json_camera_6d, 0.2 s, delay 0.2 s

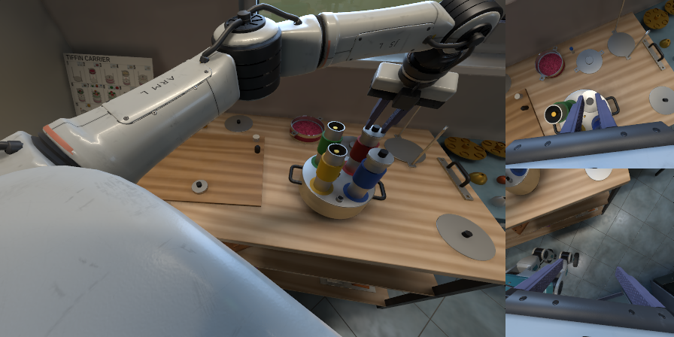R 400 258 108, 0 66 75, 81 44 -39, 128. L 331 -114 503, 16 35 92, 90 32 -28, 28. Base. Head 36 49. Camera 556, 0 -66 -75
{"right": {"position": [0.400, 0.258, 0.108], "rotation": [0.590, -0.607, 0.533, 0.808, 0.443, -0.389], "gripper": 0.128}, "left": {"position": [0.331, -0.114, 0.503], "rotation": [0.397, -0.878, 0.266, 0.903, 0.323, -0.283], "gripper": 0.028}, "base": [0.000, 0.000, 0.000], "head": [0.630, 0.849]}

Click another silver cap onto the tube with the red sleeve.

{"right": {"position": [0.400, 0.258, 0.108], "rotation": [0.590, -0.607, 0.533, 0.808, 0.443, -0.390], "gripper": 0.128}, "left": {"position": [0.330, -0.125, 0.492], "rotation": [0.398, -0.877, 0.270, 0.903, 0.323, -0.282], "gripper": 0.028}, "base": [0.000, 0.000, 0.000], "head": [0.629, 0.849]}
